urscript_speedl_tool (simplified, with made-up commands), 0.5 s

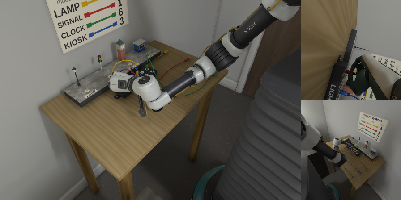R -135 584 730, -9 46 88, -100 -5 -7, 0, tips 18 37 106, 19 57 108, 6 45 63, -10 43 56, -22 42 51. Base. Camera 633, -1 69 73, 100 1 0

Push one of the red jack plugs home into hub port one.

speedl(in_tool([-0.020, -0.007, -0.040, 0.00, 0.04, 0.01]), a=5)
rq_move(236)
set_thumb([-0.001, -0.026, 0.010])
set_index([-0.005, 0.025, 0.009])
set_middle([0.000, 0.000, 0.000])
set_ring([0.000, -0.001, 0.002])
set_little([0.000, -0.001, 0.002])
set_base([0.000, 0.000, 0.000])
